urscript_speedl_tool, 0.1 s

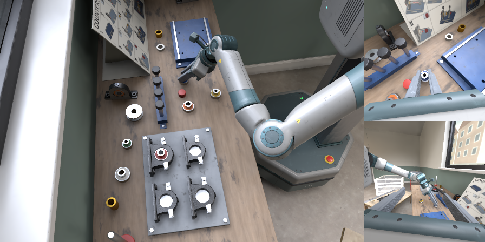R 103 684 1006, -10 7 -99, -99 10 10, 128. L -33 904 727, -53 82 21, 38 0 93, 22. Camera 937, -4 86 50, 100 4 0

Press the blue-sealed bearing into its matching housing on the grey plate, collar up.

speedl(in_tool([0.000, 0.000, 0.000, 0.00, 0.00, 0.00]), a=5) # right
rq_move(0) # right
speedl(in_tool([0.000, 0.000, 0.000, 0.00, 0.00, 0.00]), a=5) # left
rq_move(255) # left
